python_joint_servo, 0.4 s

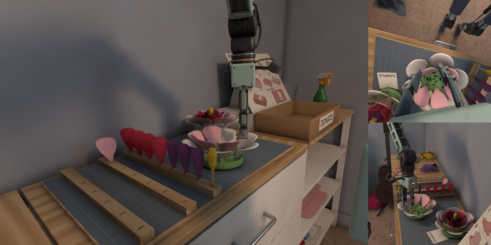R joints -11 46 -50 112 47 46 85, 422 -217 918, -3 -2 -100, -50 87 0, 52. Torso joints 416. Base. Camera 75 369 1108, 69 -68 -25, -71 -70 -3
arm.servo_j([-0.187, 0.803, -0.865, 1.957, 0.814, 0.799, 1.476])
arm.gripper.move(0.052)
torso.move(0.416)
base.move(0.000, 0.000, 0.000)

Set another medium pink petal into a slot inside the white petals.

arm.servo_j([-0.098, 0.789, -0.787, 1.998, 0.902, 0.735, 1.357])
